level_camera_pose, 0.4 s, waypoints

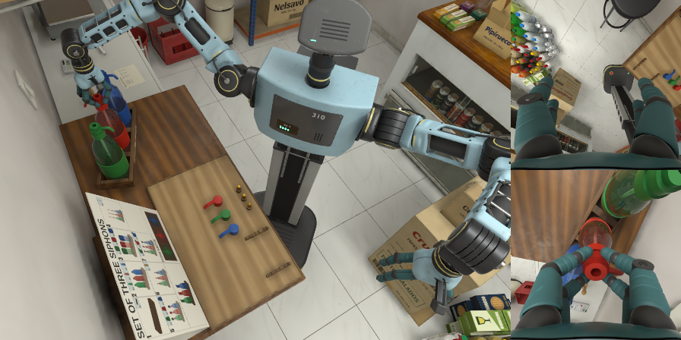R -483 875 828, -1 100 0, -72 -1 -70, 9, tips 21 -11 129, 19 14 130, -19 12 130, -19 -12 130. L 390 721 191, 0 100 0, -94 0 35, 112, tips 19 66 131, 19 -66 131, -19 -66 131, -19 66 131. Base. Camera 1165, 5 84 54, 100 -7 0
R379719457499600500428499430009t500500500i500500500m500500500r500500500 L597680298500600500406500535112t500500500i500500500m500500500r500500500 B500500500

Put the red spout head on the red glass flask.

R380715457499600500429499430030t497489502i500510501m500514502r500488501
